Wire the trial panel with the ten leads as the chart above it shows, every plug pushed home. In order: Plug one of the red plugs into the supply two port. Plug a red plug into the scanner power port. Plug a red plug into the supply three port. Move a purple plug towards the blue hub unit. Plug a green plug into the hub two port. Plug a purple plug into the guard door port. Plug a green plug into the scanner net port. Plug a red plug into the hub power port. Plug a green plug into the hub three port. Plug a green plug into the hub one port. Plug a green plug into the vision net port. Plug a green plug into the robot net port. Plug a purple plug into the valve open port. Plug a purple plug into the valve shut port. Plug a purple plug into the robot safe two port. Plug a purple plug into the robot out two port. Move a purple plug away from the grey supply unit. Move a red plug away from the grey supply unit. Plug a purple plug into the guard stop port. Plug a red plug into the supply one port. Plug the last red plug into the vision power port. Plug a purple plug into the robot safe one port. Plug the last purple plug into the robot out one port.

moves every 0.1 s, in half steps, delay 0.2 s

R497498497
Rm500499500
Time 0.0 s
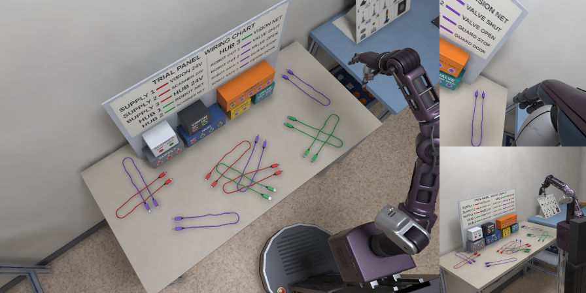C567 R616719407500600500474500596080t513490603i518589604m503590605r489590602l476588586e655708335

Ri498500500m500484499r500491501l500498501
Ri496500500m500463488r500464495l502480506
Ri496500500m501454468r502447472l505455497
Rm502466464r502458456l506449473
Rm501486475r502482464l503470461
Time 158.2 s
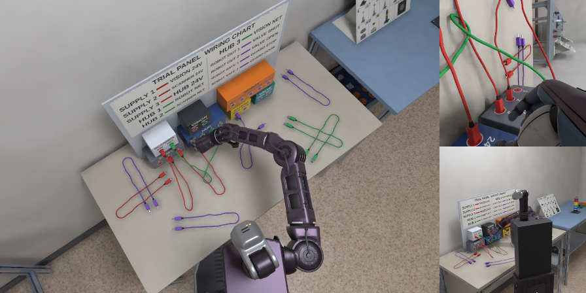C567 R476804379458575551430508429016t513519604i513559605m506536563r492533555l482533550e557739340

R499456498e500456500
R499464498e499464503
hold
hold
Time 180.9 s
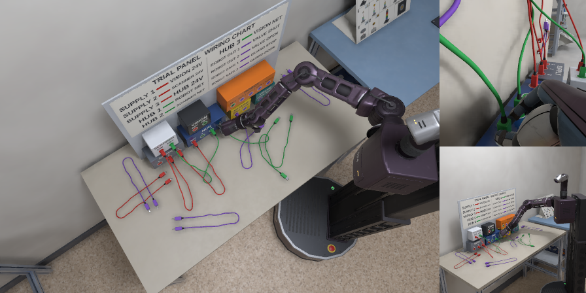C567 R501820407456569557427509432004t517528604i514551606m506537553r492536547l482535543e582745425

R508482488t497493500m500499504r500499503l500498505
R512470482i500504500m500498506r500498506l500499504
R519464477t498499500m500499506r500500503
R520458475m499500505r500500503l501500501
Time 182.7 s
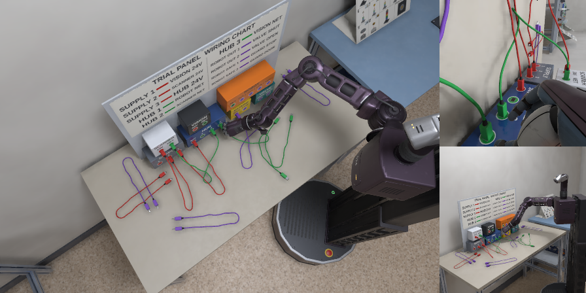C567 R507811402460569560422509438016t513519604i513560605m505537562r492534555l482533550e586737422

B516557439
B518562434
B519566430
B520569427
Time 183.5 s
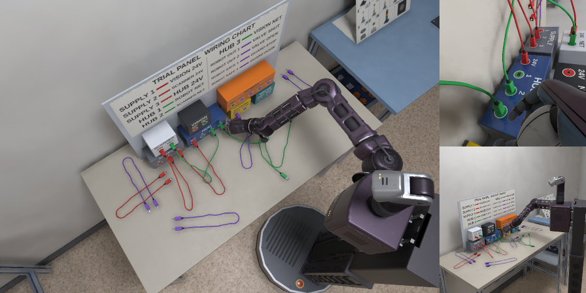C567 R514811405484569571405509469016t513519604i513560605m505537562r492534555l482533550e594737399

B518562434
B516557439
B514550447
B512544453
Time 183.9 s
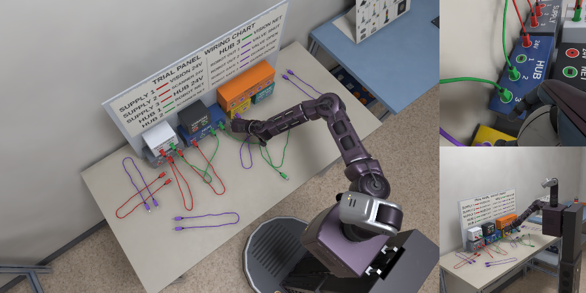C567 R519811407500569572401509491016t513519604i513560605m505537562r492534555l482533550e596737381

B509536462
B507527471
B505518481
B502508491
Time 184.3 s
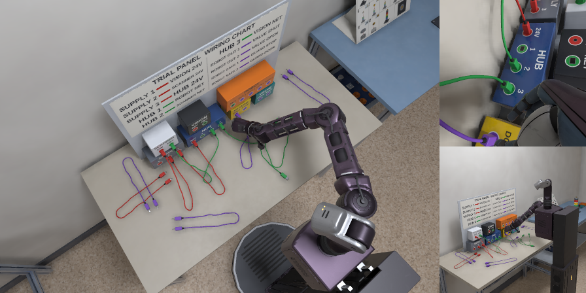C567 R521811407508569572400509502016t513519604i513560605m505537562r492534555l482533550e595737372

hold
hold
hold
hold
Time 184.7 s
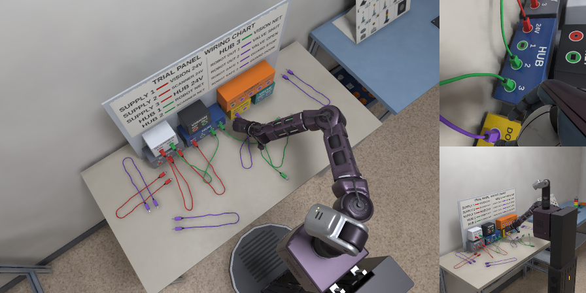C567 R522811407509569572401509504016t513519604i513560605m505537562r492534555l482533550e595737371

hold
R513498499500506500500
R529498501501512502500
R553498502502524504500
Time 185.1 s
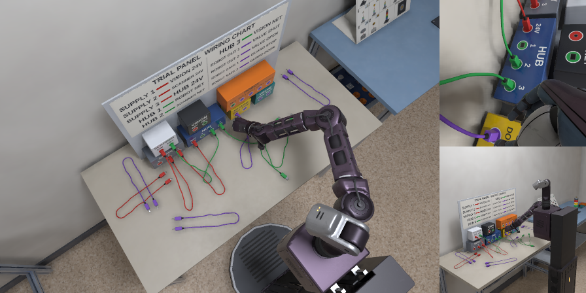C567 R522811407509569572401509504016t513519604i513560605m505537562r492534555l482533550e594737371

R569498504502532504500
R583498507500538506500
R585498508502540506500e548506496
R587502508502540506500e545504494
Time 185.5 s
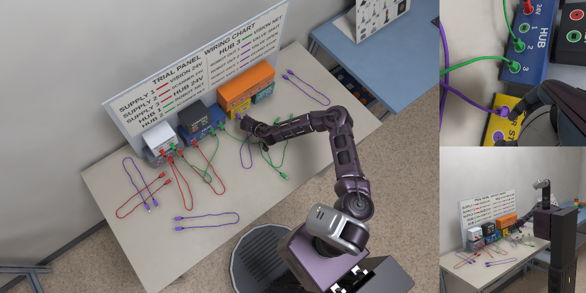C567 R535810409522570569403506524016t513519604i513560605m505537562r492534555l482533550e603739371

R585508506502542504500e536510494
R581520508502540504500e532514493
R574530507503538503500
R556530505503530503500
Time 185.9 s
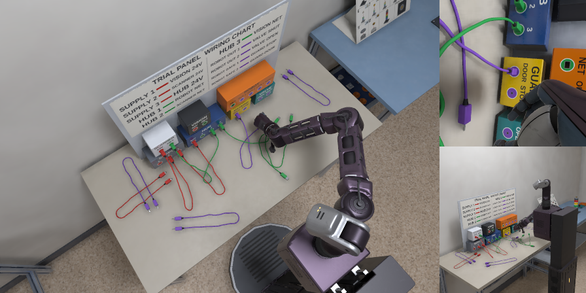C567 R552812411537570561413502549016t513519604i513560605m505537562r492534555l482533550e611740370

R538522502503522503500
R517510500
R506504498500504500500
hold
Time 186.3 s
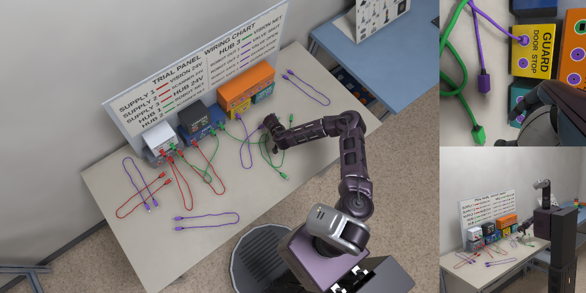C567 R561817411545570556422500563016t513519604i513560605m505537562r492534555l482533550e613744369

hold
hold
R502508506502500499500
R507518512
R513534521503500497500
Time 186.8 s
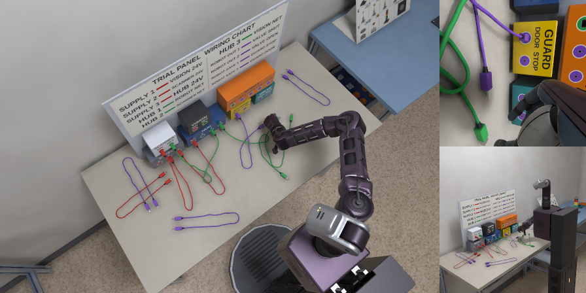C567 R562818412545570556422500563016t513519604i513560605m505537562r492534555l482533550e613744369

R517542526505502496500
R515542522505502496500
R511534515
R504524505
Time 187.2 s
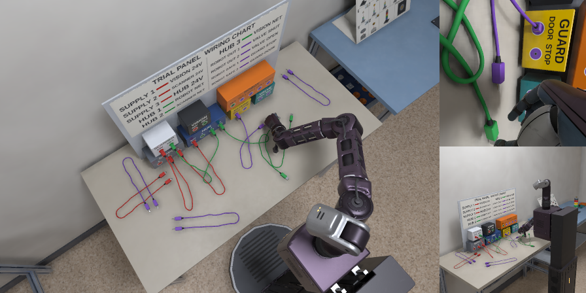C567 R564824416547568557423500564016t513519604i513560605m505537562r492534555l482533550e612748369

R503514501
R499506498
hold
hold
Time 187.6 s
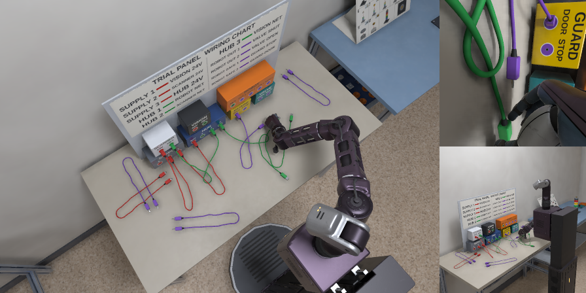C567 R565829418547567557423500564016t513519604i513560605m505537562r492534555l482533550e610751368

Rt499504500i499495500
hold
Rt500504500i500494500
Rt500504500i501494500
Ri501494500
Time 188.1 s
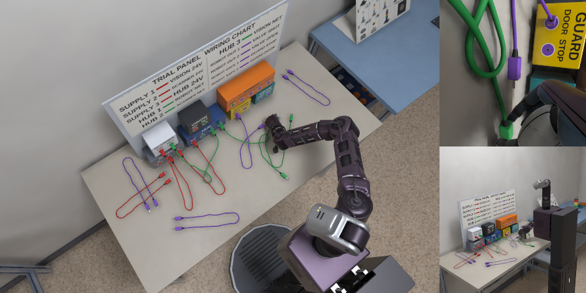C567 R565829418547567557423500564012t512522604i512556606m505537562r492534555l482533550e610751368

Rt500503500i501494500
Rt500504500i501494500
Rt500501500i500497499
Rt501505498i501493497m500500499r500500499
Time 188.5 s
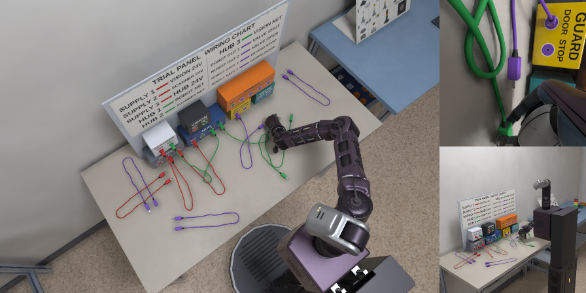C567 R565829418547567557423500564005t513525604i513550606m505537562r492534555l482533550e610751368

Rt501510497i501489496m500500497r500500497l500500498
Rt501513496i502489495
Ri502489496m500500497l500500498
Ri502489496m500500497r500500498l500500498
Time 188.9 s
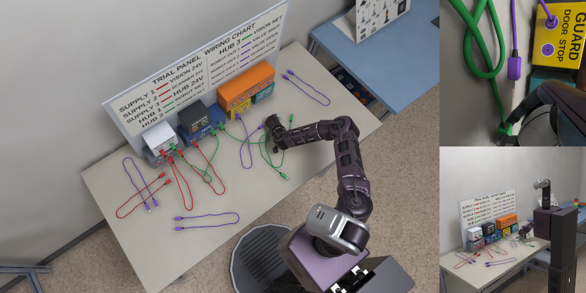C567 R565829418547567557423500564004t513525604i513548605m505537561r492534554l482533549e610751368

Rr500500498
Ri502488496m500500497r500500498l501500498
hold
R499494498m500500498r500500498l500501498
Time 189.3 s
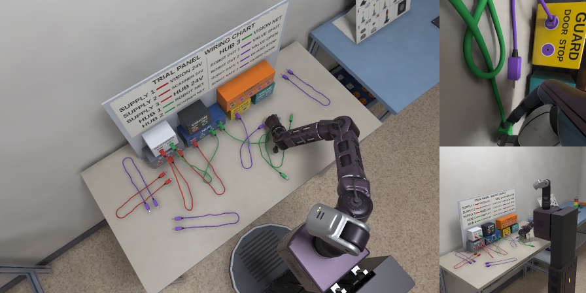C567 R565829418547567557423500564004t512526604i514548605m505537557r492533551l482533546e610751368

R499488498m500500498r500500498l500500498
R499474498e506480504
R499454498500498500500m500500498r499501499l500501499e515468505
R490430497502492499500e523458504
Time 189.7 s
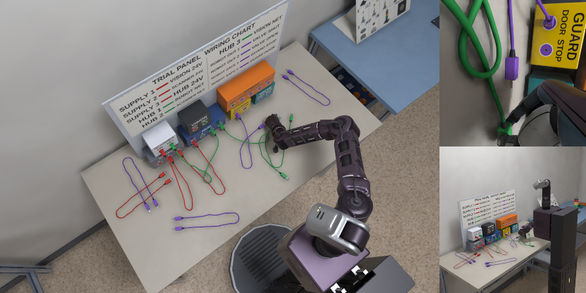C567 R565827418547567557423500564004t512526604i514548606m505537554r492533549l482533544e611750368

R481414495502484499500e533450502
R468402491500474500500t502512497m500501499r500501499e537440500
R459394491500466500500e540438497
R450398484501462502500e533442495
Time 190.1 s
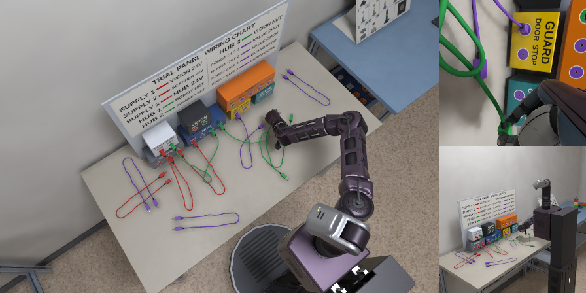C567 R562814417543567561418500558004t512526604i514548606m505537553r491534548l482535543e614743369

R442408474501462502500
R431428459500460500500
R421446444500460500500
R415460435500460500500
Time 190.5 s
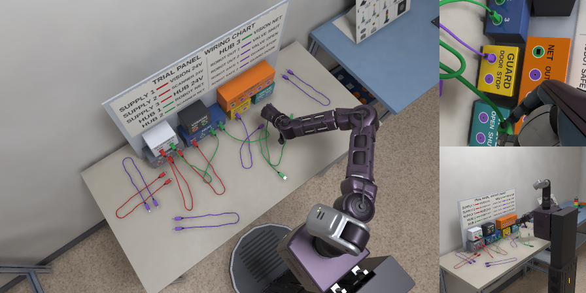C567 R552796414526567570407499536004t513526604i514548606m505538552r492535547l482535543e620732368

R411468430501460502500e464478508
R410480433501460502500e456486509
R408498434500460500500e448496510
R412520439498462501500e445516509
